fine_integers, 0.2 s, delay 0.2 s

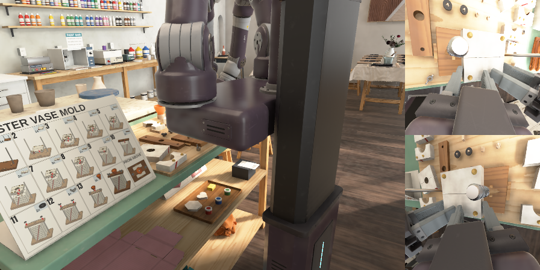R 402 -300 998, 25 44 -86, 34 -87 -35, 46. L 384 -223 996, 37 -31 -88, 1 -94 33, 46. Base. Camera -381 624 1307, 64 -69 -34, -74 -67 -3
40223,-29984,99815,-26585,-3992,-4449,4606,38408,-22296,99600,27575,1031,5214,4587,0,0,0

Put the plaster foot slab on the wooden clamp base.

39944,-29221,98211,-26343,-4017,-4391,4214,38614,-22936,98433,27277,709,5273,4184,3,0,-5
